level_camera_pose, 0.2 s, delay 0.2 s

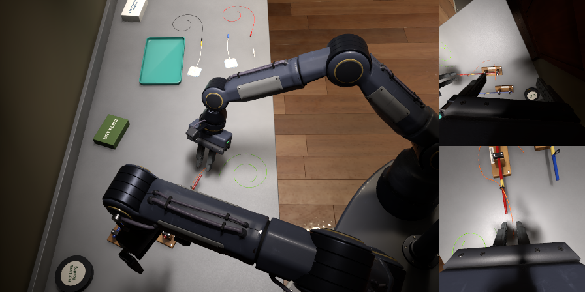R -87 974 572, -21 91 -37, -87 0 50, 20. L -160 778 278, 0 100 0, -57 0 -82, 110. Camera 1011, -4 84 54, 100 5 0
R478744393479591463413500550020 L460694319500600500443500418110

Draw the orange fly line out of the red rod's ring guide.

R478749393479590463413500549020
